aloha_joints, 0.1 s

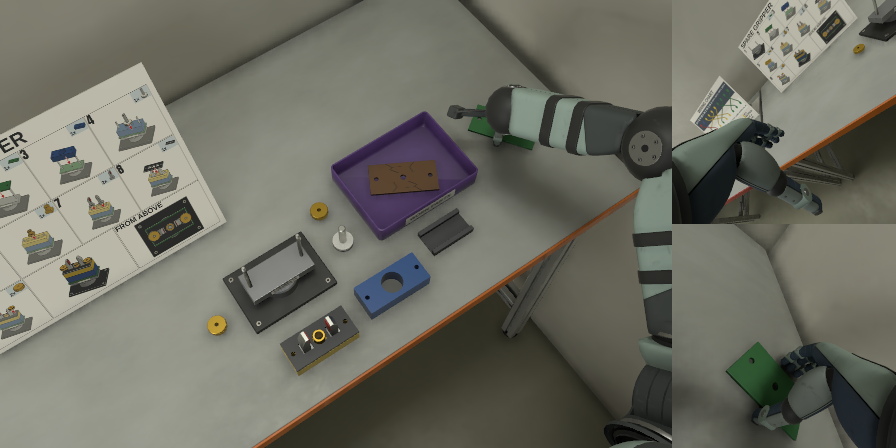R joints 133 38 8 82 53 -2 15, 513 -539 12, 0 -1 -100, 31 -95 1, 66, tips 13 0 105, 18 79 105, 3 79 106, -11 79 102. L joints 156 -13 -58 120 -55 -13 -13, 438 351 172, 0 0 -100, -100 0 0, 81, tips 13 10 103, 18 -89 104, 3 -89 105, -11 -90 102. Torso joints 635. Base. Camera 242 156 1039, 32 -31 -89, -76 -65 -5
[2.728, -0.228, -1.020, 2.096, -0.968, -0.233, -0.228, 1.00, 0.013, 0.010, 0.103, 0.018, -0.089, 0.104, 0.003, -0.089, 0.105, -0.011, -0.090, 0.102, 2.325, 0.669, 0.143, 1.437, 0.931, -0.040, 0.255, 0.82, 0.013, 0.000, 0.105, 0.018, 0.079, 0.105, 0.003, 0.079, 0.106, -0.011, 0.079, 0.102, 0.635, 0.000, 0.000, 0.000]

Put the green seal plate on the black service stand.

[2.728, -0.228, -1.020, 2.095, -0.968, -0.233, -0.228, 1.00, 0.013, 0.010, 0.103, 0.018, -0.089, 0.104, 0.003, -0.089, 0.105, -0.011, -0.090, 0.102, 2.325, 0.669, 0.143, 1.436, 0.931, -0.040, 0.254, 0.69, 0.013, 0.005, 0.105, 0.018, 0.072, 0.106, 0.003, 0.074, 0.106, -0.011, 0.074, 0.102, 0.635, 0.000, 0.000, 0.000]
